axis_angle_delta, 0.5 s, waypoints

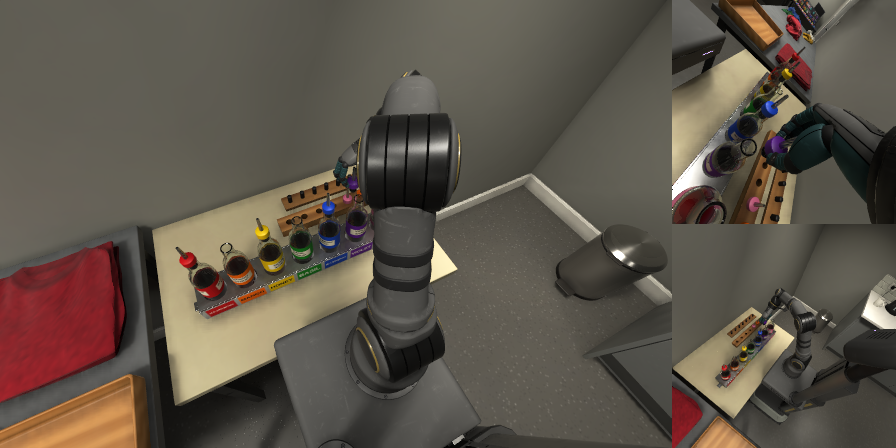R 396 -102 243, 1 0 -100, 18 98 0, 21, tips 13 22 104, 17 56 105, 4 55 105. Base. Camera 4 128 732, 51 -24 -83, -43 -90 0

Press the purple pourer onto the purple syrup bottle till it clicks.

position: -2.5 -0.2 0.7; rotation: -0.22 0.95 0.22 0.5; gripper: 0.6; thumb: 0.2 2.6 -1.0; index: -0.1 -1.6 -0.6; middle: 0.0 -0.9 -0.3
base: 0.0 0.0 0.0
